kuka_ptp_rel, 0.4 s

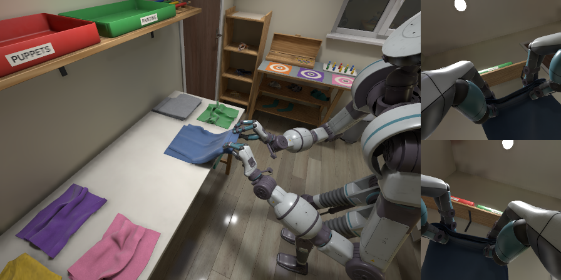R joints 24 29 -42 122 -100 -35 116, 605 -6 993, 93 33 -16, 18 -2 98, 0, tips 22 38 153, 29 58 153, 4 56 152. L joints 7 14 -10 124 1 12 16, 605 107 987, 92 -36 -17, -18 0 -98, 0, tips 20 -38 154, 29 -58 153, 4 -58 153. Torso joints 480. Base. Camera 438 768 1649, 27 -68 -68, -92 -40 4

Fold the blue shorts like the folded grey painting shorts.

R: PTP_REL {A1 -0.67, A2 -1.22, A3 2.72, A4 5.38, A5 8.55, A6 3.21, A7 -9.87}
L: PTP_REL {A1 0.71, A2 0.44, A3 0.43, A4 5.43, A5 0.48, A6 -6.02, A7 0.32}
L: GRIP(0.0)
